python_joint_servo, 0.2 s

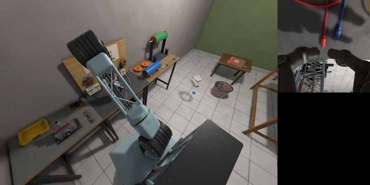R joints -15 43 -27 105 22 51 60, 650 -64 53, -22 0 -98, 10 -100 -3, 15, tips 0 -20 159, 30 122 160, 0 18 160, -30 122 159. Torso joints 531. Base. Camera 1 155 830, 52 -41 -75, -62 -78 0
arm.servo_j([-0.256, 0.756, -0.473, 1.830, 0.382, 0.883, 1.052])
arm.gripper.move(0.015)
arm.move_thumb(0.000, -0.020, 0.159)
arm.move_index(0.030, 0.122, 0.160)
arm.move_middle(0.000, 0.018, 0.160)
arm.move_ring(-0.030, 0.122, 0.159)
torso.move(0.531)
base.move(0.000, 0.000, 0.000)

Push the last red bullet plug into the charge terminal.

arm.servo_j([-0.255, 0.757, -0.473, 1.829, 0.382, 0.883, 1.052])
arm.gripper.move(0.025)
arm.move_thumb(0.000, -0.025, 0.158)
arm.move_index(0.030, 0.125, 0.157)
arm.move_middle(0.000, 0.023, 0.160)
arm.move_ring(-0.030, 0.124, 0.157)
